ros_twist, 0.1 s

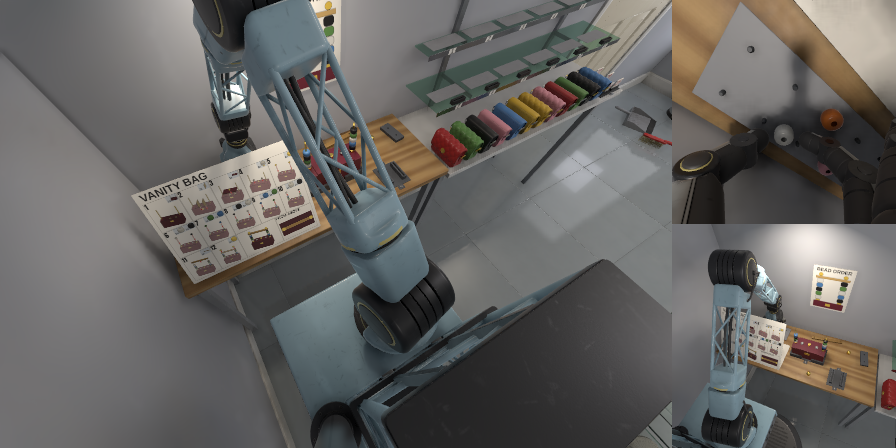R 725 136 37, 14 10 -99, -60 80 0, 34, tips 0 -30 176, 30 119 162, 0 28 178, -30 125 157. Camera -1 170 799, 44 -25 -86, -49 -87 0

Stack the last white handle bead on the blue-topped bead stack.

twist: {linear: {x: 0.000, y: 0.000, z: 0.000}, angular: {x: 0.00, y: 0.00, z: 0.00}}
gripper: {position: 0.034}
thumb: {thumb_x: 0.000, thumb_y: 0.000, thumb_z: 0.000}
index: {index_x: 0.000, index_y: 0.015, index_z: -0.012}
middle: {middle_x: 0.000, middle_y: 0.000, middle_z: 0.000}
ring: {ring_x: 0.000, ring_y: 0.000, ring_z: 0.000}
